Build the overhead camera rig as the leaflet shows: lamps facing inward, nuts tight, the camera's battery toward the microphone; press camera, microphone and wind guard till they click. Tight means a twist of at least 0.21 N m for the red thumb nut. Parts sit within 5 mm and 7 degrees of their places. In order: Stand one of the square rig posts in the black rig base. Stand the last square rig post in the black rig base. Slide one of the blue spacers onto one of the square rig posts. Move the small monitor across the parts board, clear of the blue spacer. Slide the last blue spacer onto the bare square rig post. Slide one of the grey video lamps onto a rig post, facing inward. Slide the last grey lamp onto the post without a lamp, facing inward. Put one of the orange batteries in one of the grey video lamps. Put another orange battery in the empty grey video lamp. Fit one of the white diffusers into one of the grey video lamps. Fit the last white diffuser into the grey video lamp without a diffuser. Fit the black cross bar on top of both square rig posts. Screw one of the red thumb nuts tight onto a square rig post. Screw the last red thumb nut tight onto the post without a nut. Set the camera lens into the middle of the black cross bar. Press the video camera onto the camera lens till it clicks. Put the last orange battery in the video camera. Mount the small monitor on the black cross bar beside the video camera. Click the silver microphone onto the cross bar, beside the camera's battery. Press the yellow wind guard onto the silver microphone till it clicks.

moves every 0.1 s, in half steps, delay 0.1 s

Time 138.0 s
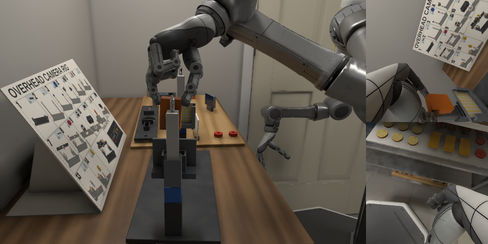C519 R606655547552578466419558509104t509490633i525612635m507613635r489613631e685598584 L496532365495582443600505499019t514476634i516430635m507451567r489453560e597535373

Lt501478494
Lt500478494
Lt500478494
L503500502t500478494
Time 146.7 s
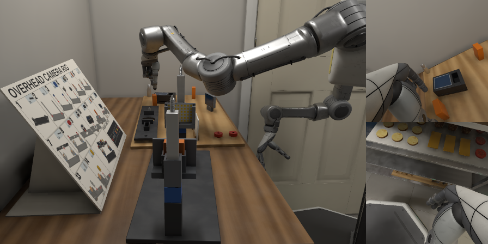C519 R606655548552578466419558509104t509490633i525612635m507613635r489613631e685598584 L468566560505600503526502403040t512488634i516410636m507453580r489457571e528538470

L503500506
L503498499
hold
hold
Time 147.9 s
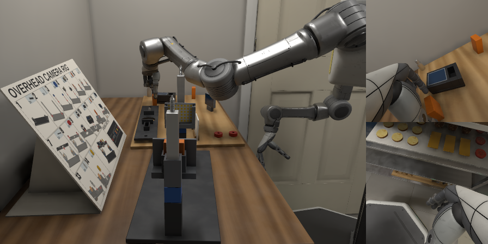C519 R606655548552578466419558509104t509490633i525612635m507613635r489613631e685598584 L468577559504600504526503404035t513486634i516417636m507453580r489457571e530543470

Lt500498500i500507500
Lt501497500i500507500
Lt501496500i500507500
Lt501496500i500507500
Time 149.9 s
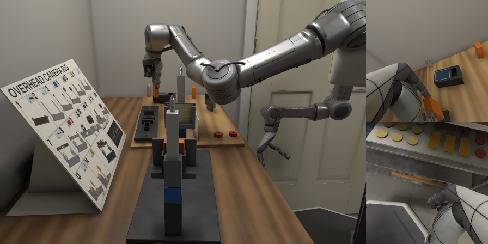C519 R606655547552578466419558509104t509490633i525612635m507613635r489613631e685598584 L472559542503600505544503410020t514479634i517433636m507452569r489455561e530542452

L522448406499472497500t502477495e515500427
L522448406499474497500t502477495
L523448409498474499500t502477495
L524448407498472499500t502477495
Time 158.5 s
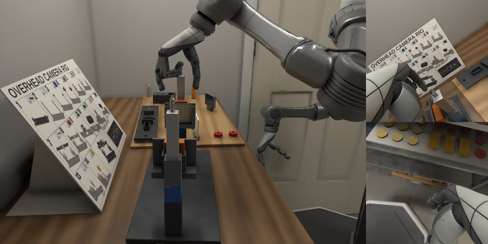C519 R606655547552578466419558509104t509490633i525612635m507613635r489613631e685598584 L497539432504600505600496505046t511493634i516408635m507453580r489457571e580528378

hold
Lt500499500i501498500m500500502
Lt499505500i503492501m499497518
Lt498512500i506488501m498477543
Lt498515499i506483499m499454548
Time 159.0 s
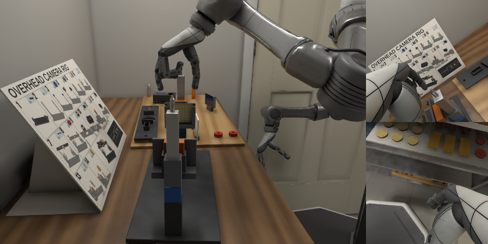C519 R606655547552578466419558509104t509490633i525612635m507613635r489613631e685598584 L497539432504600505600496505065t510501634i521397636m505442614r489457571e580528378

Lt498512499i506488499m501440533
Lm502461511
Lm502478501
hold
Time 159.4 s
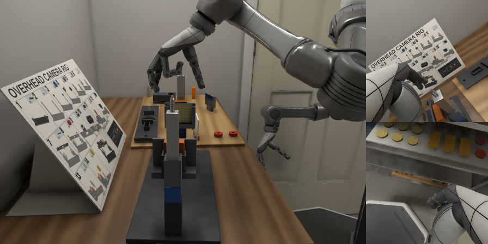C519 R606655547552578466419558509104t509490633i525612635m507613635r489613631e685598584 L497539432504600505600496505103t509510633i525390636m507392635r489457571e580528378

Lt500497501i500499500m500502500
L503480502t501494501i500502500m500509500
L503456502t501491501i500506500m500512500
L503434502500502500500t502490500i500509500m500511500
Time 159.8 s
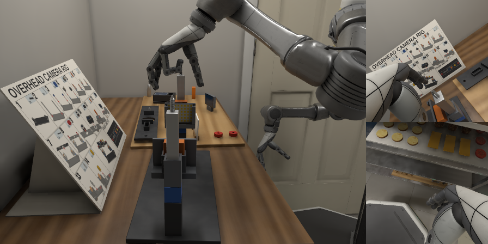C519 R606655547552578466419558509104t509490633i525612635m507613635r489613631e685598584 L497535432504600505600496505092t510503634i525393636m507397635r489457571e578526378

L504420505498506499500t502491499i500509499m500510500
L505428515496518500500t501492499i500510499m500510500
L507450523495530501500t501491500i500510500m500511500
L508474526495534501500t502490500i500510500m500511500
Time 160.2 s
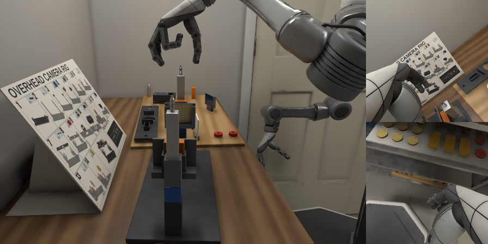C519 R606655548552578466419558509104t509490633i525612635m507613635r489613631e685598584 L498521435504600502600496492067t512492634i525406635m507411635r489457571e574517379

L508490526495536501500t502489500i500510500m500511500
L508498526495536501500t502489500i500510500m500511500
L508502526495534501500t502490500i500511500m500505500
L508502526495534501500t501491500i500510500m500505500
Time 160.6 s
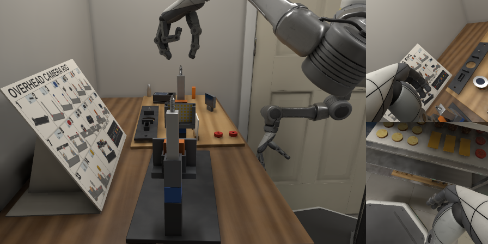C519 R606655547552578466419558509104t509490633i525612635m507613635r489613631e685598584 L499520440503600496594496466041t514479634i525419635m507424635r489457571e572516380

L511500525496536502500t500499500i500501500
L510500527496536502500t500503500i501500500m500501500
L508502526496536502500t500500501i500502500m500501500
L508502526495536504500t501496500i500504500
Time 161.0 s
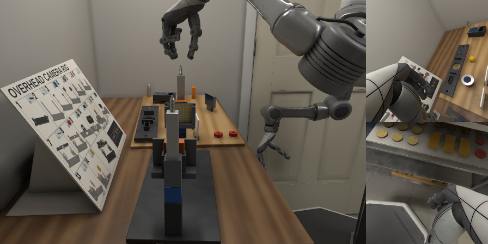C519 R606655547552578466419558509104t509490633i525612635m507613635r489613631e685598584 L500521446499600491579495439035t514477634i526424635m507426635r489457571e570516381

L509502524495534504500t501495500
L511500525498534503500t501493499i500503500m500503499r500500499
L511500525498534503500t500500501i501500500m500499500r499500500
L509502524497536505500t500501500i501500500m500499500r500500501
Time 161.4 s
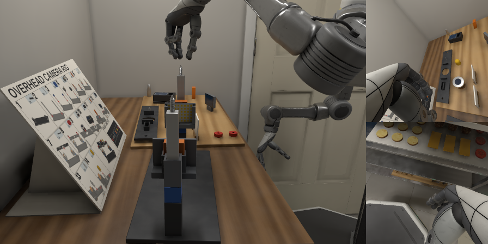C519 R606655547552578466419558509104t509490633i525612635m507613635r489613631e685598584 L501522451494599489563495423027t515471634i526427635m507428635r489457571e569516382

L509500524497536505500t500501500i500499500r500500501
L509500524497536505500
L511502525497534505500
L511502525500534504500
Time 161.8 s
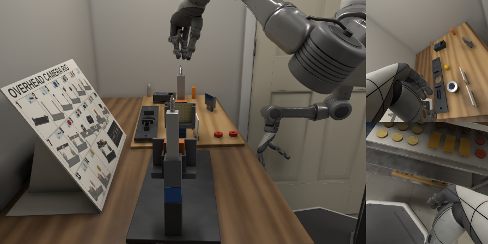C519 R606655547552578466419558509104t509490633i525612635m507613635r489613631e685598584 L502523456487598489540495409029t515472634i526426635m507426635r489457572e567516383

L509500524500536504500e489496507
L509502524499536506500e489496507
L509506524499536506500e493502505
L510510522501534505500
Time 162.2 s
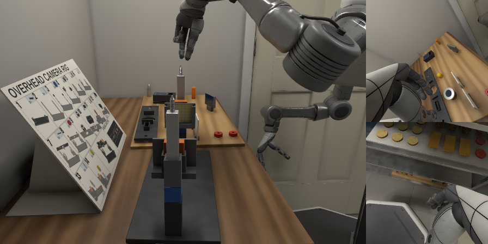C519 R606655548552578466419558509104t509490633i525612635m507613635r489613631e685598584 L503524462480598492514495401029t515472634i526426635m507426635r489457572e564516384

L510514522501534505500
L509518524500536504500
L509518524500536507500
L510522522501534505500
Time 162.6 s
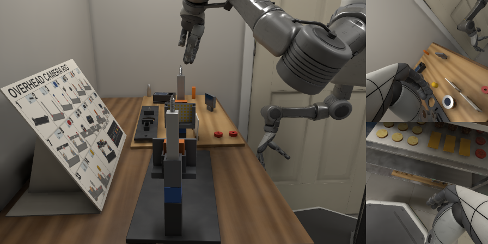C519 R606655547552578466419558509104t509490633i525612635m507613635r489613631e685598584 L505528467474597499487495401029t515472634i526426635m507426635r489457572e562518387

L510524522501534505500
L507524523501536505500
L507526523501536505500
L507524523503534506500
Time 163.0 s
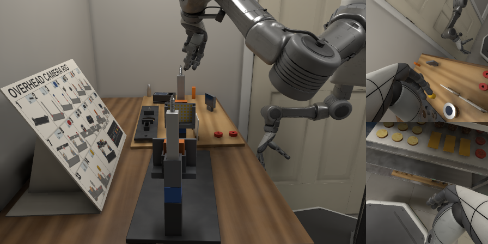C519 R606655547552578466419558509104t509490633i525612635m507613635r489613631e685598584 L506534472471595507461495408029t515472634i526426635m507426635r489457572e559522390

L510524522504534505500
L508524521504536505500
L508524521504536505500
L507526523502536504500
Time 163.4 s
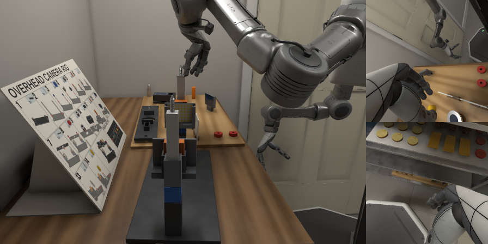C519 R606655547552578466419558509104t509490633i525612635m507613635r489613631e685598584 L507540478471594519435496424029t515472634i526426635m507426635r489457572e556527394

L507526523502534504500
L507524523504534505500
L507524523504536505500
L507524523504536505500
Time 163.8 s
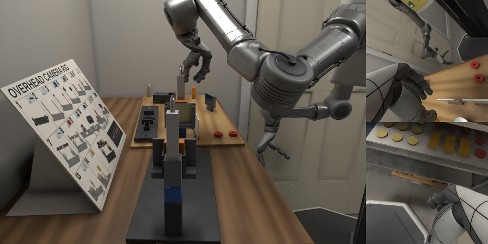C519 R606655547552578466419558509104t509490633i525612635m507613635r489613631e685598584 L508546483474592528419495441029t515472634i526426635m507426635r489457572e552531400

L506524522505534503500
L506524522505534503500e481508524
L507524523505536503500e480494518
L506526522505536503500e480498523
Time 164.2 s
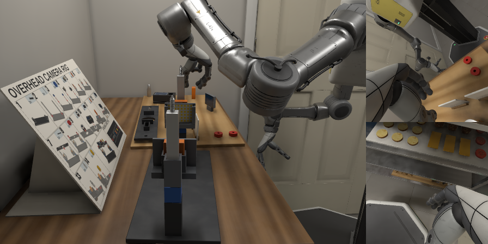C519 R606655547552578466419558509104t509490633i525612635m507613635r489613631e685598584 L509552488481590538406495465029t515472634i526426635m507426635r489457572e548533405

L506526522506534501500e480502526
L507526520504530500500e482492519
L506526517503526502500e481484517
L505528512503518502500e489486507
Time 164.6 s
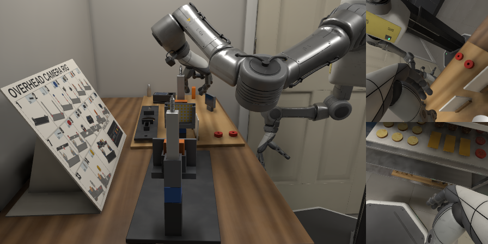C519 R606655547552578466419558509104t509490633i525612635m507613635r489613631e685598584 L510558493490589545401495488029t515472634i526426635m507426635r489457572e544532409

L503532506502510501500e495496504
L503522502
L502506501500502500500
hold
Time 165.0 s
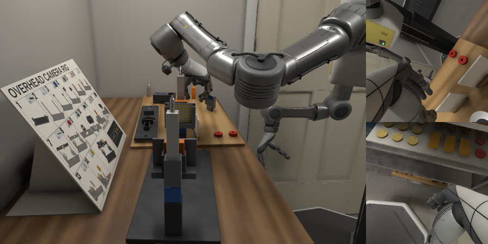C519 R606655547552578466419558509104t509490633i525612635m507613635r489613631e685598584 L510563494493588546400495493029t515472634i526426635m507426635r489457572e544531409

hold
L504516500t500498500i500502500m500502500
L504534500t501496500i500505500m500504500
L503540499502498501500t501496500m500504500
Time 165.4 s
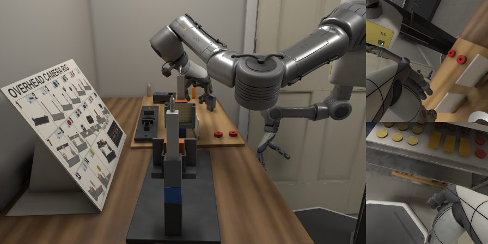C519 R606655547552578466419558509104t509490633i525612635m507613635r489613631e685598584 L511567494493588546400496493026t515470634i526428635m507428635r489457572e544534409

L502538501t501496500i500505500m500505500
L502530501i500505500m500505500
L503520499t500497500i500505500m500505500
L504508500t500497500i500505500m500505500
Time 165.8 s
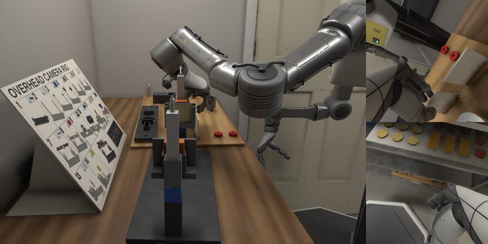C519 R606655547552578466419558509104t509490633i525612635m507613635r489613631e685598584 L510574494492588547400495492015t516466634i526435635m507435635r489457572e546537409

Lt501497500i500505500m500505500
L502498501t501497500i500505500m500505500
Lt501497500i500505500m500505500
Lt501497500i500505500m500505500
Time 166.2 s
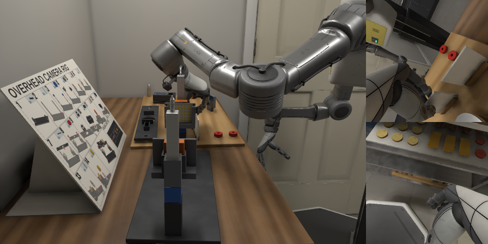C519 R606655547552578466419558509104t509490633i525612635m507613635r489613631e685598584 L510574494492588547400495492005t516462634i526441636m507441635r489457572e546537409

Lt501497501i500505500m500504500
Lt500499501m500503500
Lt500496499i499502499m500501499r500500499
Lt501490496i498504498m499503498r500500497
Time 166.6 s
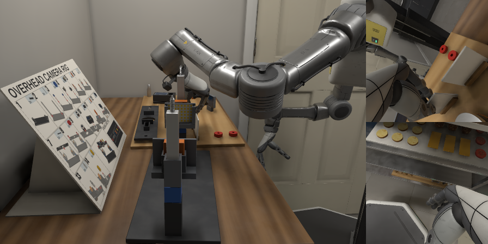C519 R606655547552578466419558509104t509490633i525612635m507613635r489613631e685598584 L510574494492588547400495492001t517461635i526444636m507444635r489457571e546537409

Lt501486495i498505497m499505497
Lt501488495r500500497
Lt501488496i499507497m500506497r500500497
L503494499t501488496r500500497
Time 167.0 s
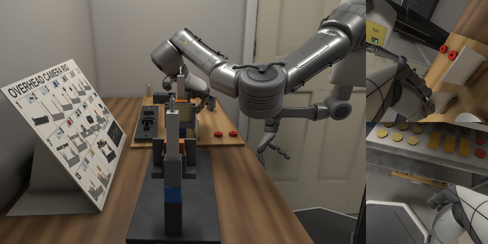C519 R606655547552578466419558509104t509490633i525612635m507613635r489613631e685598584 L510574494492588547400495492000t517460634i526444635m507444635r489457567e546537409

L503484499t501488497r500500497
L502470501t501488496i498507498r500499497
L503450502t501488496r500499497
L503432499t501488496r500499497
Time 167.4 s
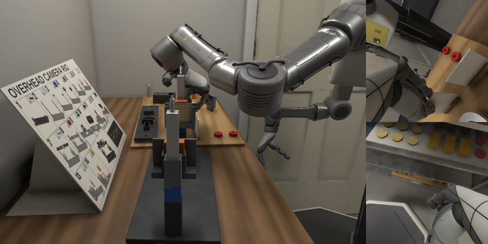C519 R606655547552578466419558509104t509490633i525612635m507613635r489613631e685598584 L510568494492588547400495492000t517460634i526444636m507444635r489456564e545534409

L504416493498498499500t501488496
L506404485500496500500t501488496r500499498
L512412460500486500500t501488496
L516428433501476498500t501488496r500498499e539436433
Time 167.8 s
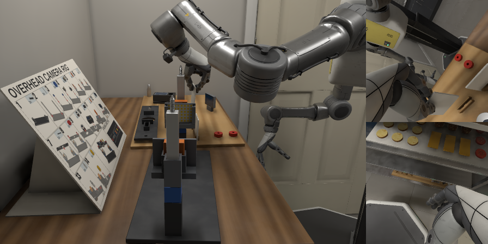C519 R606655548552578466419558508104t509490633i525612635m507613635r489613631e685598584 L511548487488588545401495484000t517460634i526444636m507444635r489454561e545524404

L521446413501470498500t501488496
L523458405501468498500t501487496
L523464405501468498500t501487496
L522466406500468500500t501488496e583488437
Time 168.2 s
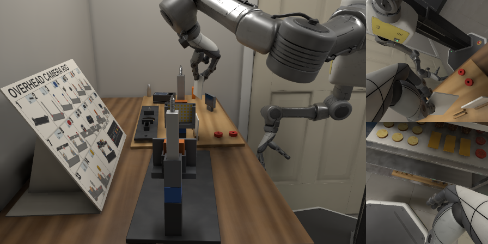C519 R606655547552578466419558509104t509490633i525612635m507613635r489613631e685598584 L515539469479588543407495464000t517460634i526444636m507444635r489453560e562511385

L523468405498466499500t501488496e578522451
L521470401498466499500t501487496e575536458
L519472400498466499500t501487496e571534465
L515472400499466497500t501487496
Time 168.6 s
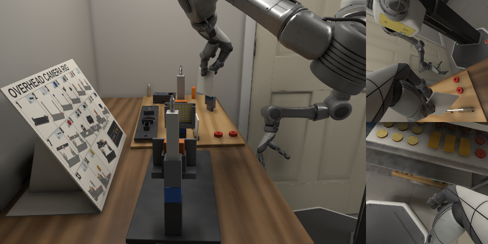C519 R606655547552578466419558509104t509490633i525612635m507613635r489613631e685598584 L519533448468588536419495441000t517460634i526444636m507444635r489453560e579517376

L507474402499466497500t501487496
L498476401498464499500t501487496
L487478400498464499500t501487496m499506498e539502486
L480480400498466499500t501487496e539474481
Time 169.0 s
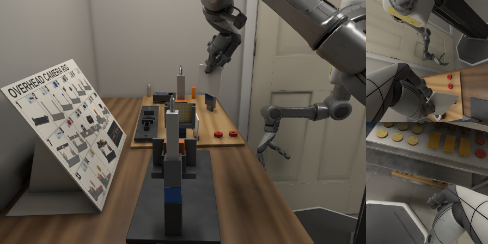C519 R606655547552578466419558509104t509490633i525612635m507613635r489613631e685598584 L518527426461588527437496422000t517460634i526444636m507444635r489453560e590522372

L474484401498466499500t501488495e532472484
L469484403497466501500t501487496e517480491
L466486404497466501500t501487496e507484495
L466486404498466499500t501487496
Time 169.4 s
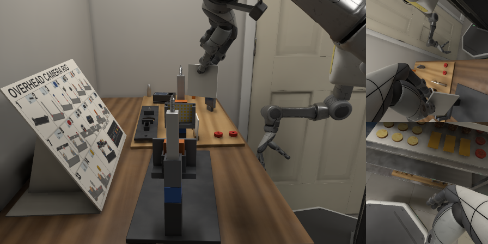C519 R606655547552578466419558509104t509490633i525612635m507613635r489613631e685598584 L511524404456588517458496409000t517460634i526444636m507444636r489453560e595517370

L466486404498466499500t501487496
L467488402499466502500t501487496
L467494402497466501500t501487496e496480500
L467502406497468501500t501487495
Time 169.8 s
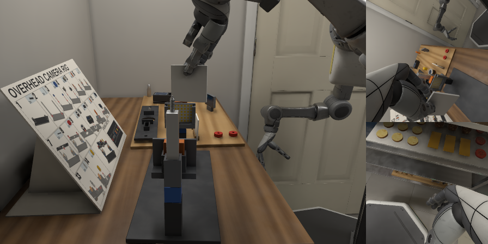C519 R606655547552578466419558509104t509490633i525612635m507613635r489613631e685598584 L503521383454588506481497402000t517460634i526444636m507444636r489453560e593513370

L475520425497474501500t500487495
L484540449497480501500t500487495
L495546474t500487496
L501540491t500487496
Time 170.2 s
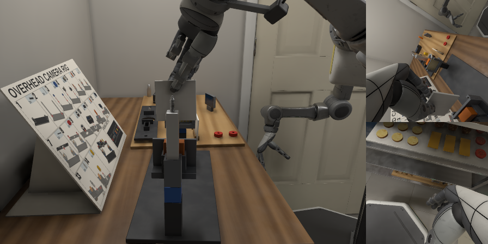C519 R606655547552578466419558509104t509490633i525612635m507613635r489613631e685598584 L498528371453588499495497400000t517460634i526444636m507444636r489453560e593514370

L504526498t500487496
Lt500487496
Lt500487496
Lt500487496
Lt500487495
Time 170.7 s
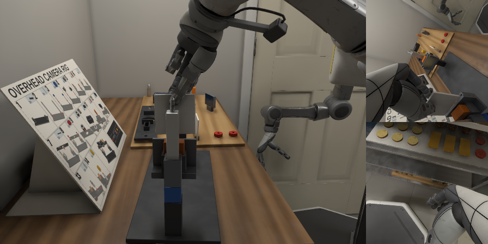C519 R606655548552578466419558509104t509490633i525612635m507613635r489613631e685598584 L498531371453588499496496400000t517460634i526444636m507444636r489453560e593516370

L504502500505500503500t500487495
L504504500510500506500t500487495
L504504500511502504500t500487496
L502502501508502502500t500488496
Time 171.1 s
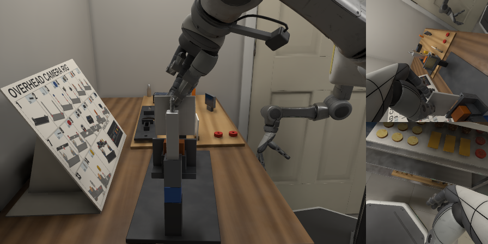C519 R606655547552578466419558509104t509490633i525612635m507613635r489613631e685598584 L498533371451587504495502400000t517460634i526444636m507444636r489453560e594518370

L502500501t500488496
L503498502t500487496m499506497
Lt500487496
Lt500487496
Lt500487496
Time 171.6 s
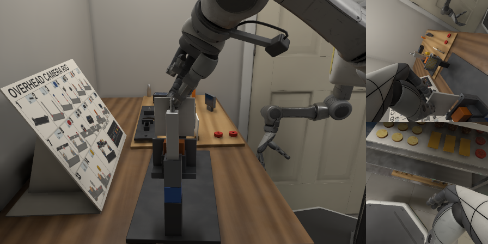C519 R606655547552578466419558509104t509490633i525612635m507613635r489613631e685598584 L498533371450587505495503400000t517460634i526444636m506444636r489453560e594519370

L502500501t500487495
L503504502501500498500t500487495
L503506499t500487495
L504504498t500487496e501494498
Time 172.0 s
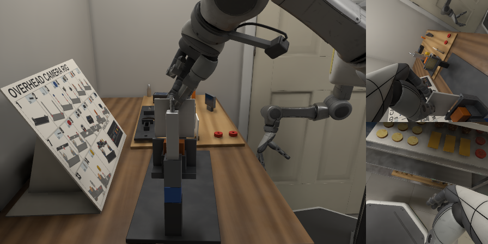C519 R606655547552578466419558509104t509490633i525612635m507613635r489613631e685598584 L498534371451587506495504400000t517460634i526444636m506444636r489453560e593519371

L504504498t500487496
L504504500t500487496
L503504499t500487496
L503504499t500487496
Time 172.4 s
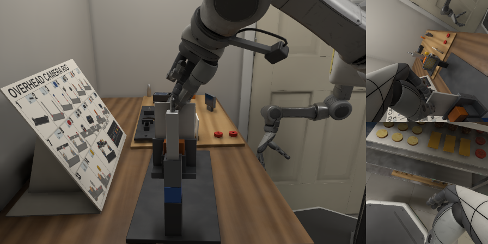C519 R606655547552578466419558509104t509490633i525612635m507613635r489613631e685598584 L498536370451587506495504400000t517460634i526444636m506444636r489453560e594519370

Lt499487496
L503500502t499487495
Lt499487495m500506496
Lt499487495
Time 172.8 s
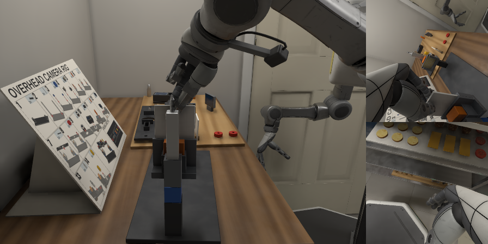C519 R606655547552578466419558509104t509490633i525612635m507613635r489613631e685598584 L498536371451587506495504400000t517460634i526444636m506444635r489453560e594520370

Lt501488496
L503508499502502501500t501488496
L503522499t501488496
L503532499t501488496
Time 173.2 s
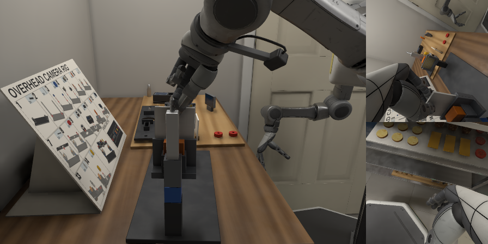C519 R606655548552578466419558509104t509490633i525612635m507613635r489613631e685598584 L498539370451587507494505400000t517460634i526444636m507444635r489453560e594521371

L504536500t501488496
L503528502500502500500t501488496
L503520502t501488496
L503510499t501488496
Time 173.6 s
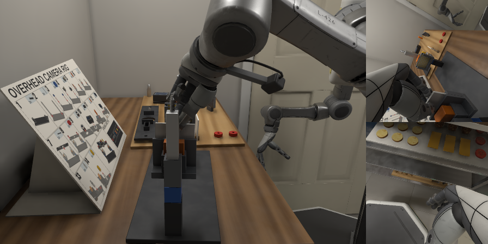C519 R606655547552578466419558509104t509490633i525612635m507613635r489613631e685598584 L498546370451587508493505400000t517460634i526444636m507444635r489453560e595524371

Lt501488496
Lt501488496
Lt501488496
Lt501488496
L503502502t501488496
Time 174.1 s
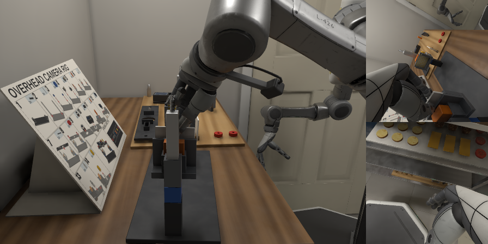C519 R606655547552578466419558509104t509490633i525612635m507613635r489613631e685598584 L498547370451587508493505400000t517460634i526444636m507444635r489453560e595525371

L503506502t501488496
L503508499t501488496
L503512499t501488496
L503498499t501488496
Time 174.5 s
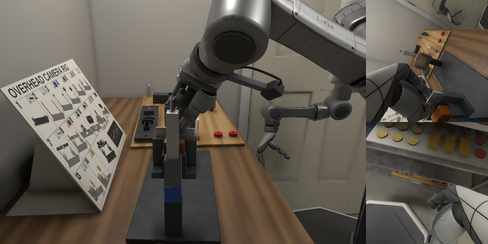C519 R606655548552578466419558509104t509490633i525612635m507613635r489613631e685598584 L498547371451587507493504400000t517460634i526445636m507444635r489453560e595525371

Lt501488496
Lt501488496
Lt501489496
Lt501488496
Lt501488496
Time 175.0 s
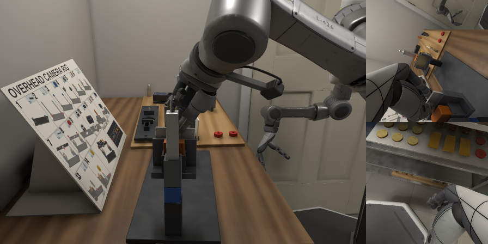C519 R606655547552578466419558509104t509490633i525612635m507613635r489613631e685598584 L498547370451587507493505400000t517460634i526444636m507444635r489453560e595525371

Lt501492498i498504498m500504498
Lt500498500i500501500m500501500
L504496500t500501500i500499500m500499500
hold
L504494500t500501499i500499499m500499499
L509486501t500502500i500499500
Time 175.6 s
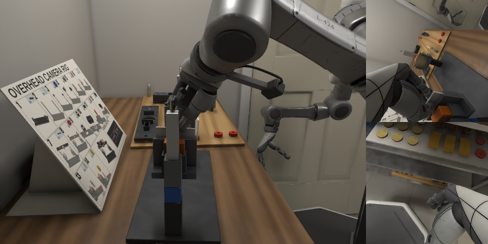C519 R606655547552578466419558509104t509490633i525612635m507613635r489613631e685598584 L498547370451587507493505400002t517461634i526443636m507442635r489453560e595525371

L514476499t499504500i500496500m500496500
L517460498t499506500i500492500m500492500r500502504
L515446497i500492500r500503507
L512432500t500502500r500503507
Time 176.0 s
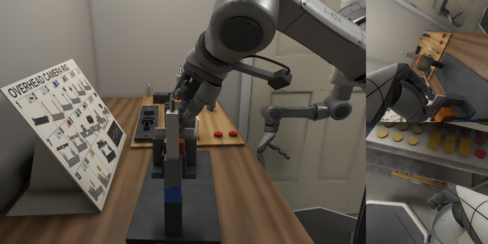C519 R606655547552578466419558509104t509490633i525612635m507613635r489613631e685598584 L501539370451587507493504400015t516467634i526436635m507435635r489455564e596522370

L508426502t500499501r500501506
L506432501t500498501r500500504e490460497
L503442499
L503456499t500499500
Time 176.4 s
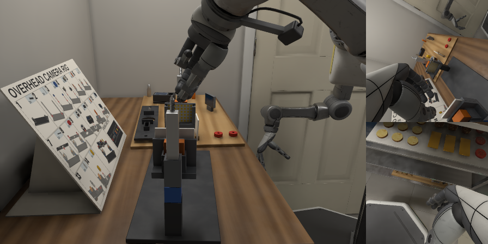C519 R606655548552578466419558509104t509490633i525612635m507613635r489613631e685598584 L502526370451587507493504400016t516466635i526434636m507434635r489456570e594515370

L502468501r500500501
L502482501
hold
hold
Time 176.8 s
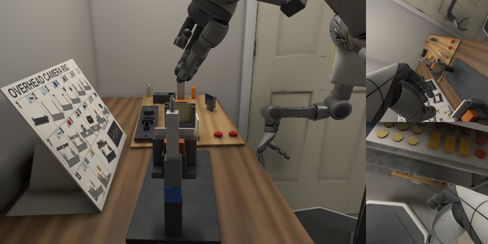C519 R606655547552578466419558509104t509490633i525612635m507613635r489613631e685598584 L502521370451587508493505400015t516465634i526434636m507434635r489456571e593513370

hold
Lt499507501i499491502m499505496
Lt496521502i497475503m498517481
Lt494535501i494464501m499518463
Lt494536497i491466496m502512459
